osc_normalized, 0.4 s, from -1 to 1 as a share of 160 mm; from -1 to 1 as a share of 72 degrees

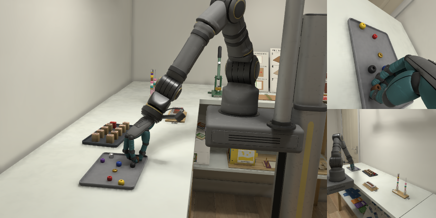R 362 364 817, 0 0 -100, 75 66 0, 5, tips 13 31 104, 21 49 106, 5 47 105. Base. Camera 182 1262 1174, 12 -97 -23, -99 -13 3

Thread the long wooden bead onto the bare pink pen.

[-0.002, 0.000, 0.046, 0.000, 0.000, 0.000, 1.00, 0.000, 0.000, 0.000, 0.000, 0.000, 0.000, 0.000, 0.000, 0.000, 0.000, 0.000, 0.000]
